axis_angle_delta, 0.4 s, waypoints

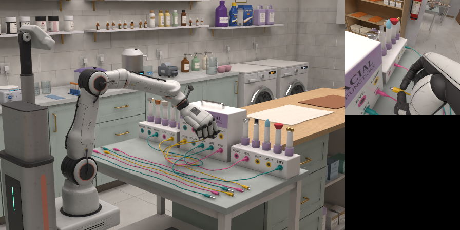R 676 -167 132, 42 4 -91, 3 -100 -3, 0, tips 25 52 155, 27 78 157, 9 64 89, -15 61 80, -31 60 73. Base. Camera -1011 -1597 746, 69 69 -22, 70 -71 0

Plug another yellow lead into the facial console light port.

position: 2.8 -1.1 -1.2; rotation: -0.37 -0.12 -0.92 1.6; gripper: 0.0; thumb: 0.1 0.9 -0.4; index: 0.1 -0.9 -0.4; middle: 0.0 0.0 0.0; ring: 0.0 0.0 -0.1; little: 0.1 0.0 0.0
base: 0.0 0.0 0.0
